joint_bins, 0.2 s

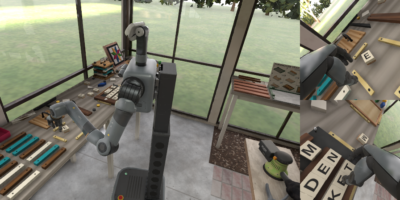R joints -30 29 29 114 21 -95 87, 250 -597 894, 12 28 -95, -28 -91 -31, 46, tips 17 17 124, 26 79 125, 6 79 125, -13 40 67. L joints 13 24 -24 111 29 -74 0, 551 120 935, 0 0 -100, -81 59 0, 45, tips 17 -16 124, 26 -77 125, 6 -78 125, -13 -40 67. Torso joints 747. Base. Camera -53 1026 1744, 3 -86 -51, -99 -8 8

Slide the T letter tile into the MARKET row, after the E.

128 128 126 129 127 127 130 117 128 128 128 128 128 128 128 128 128 128 128 128 128 128 129 127 129 129 127 119 128 128 128 128 128 128 128 128 128 128 128 128 128 128 128 128
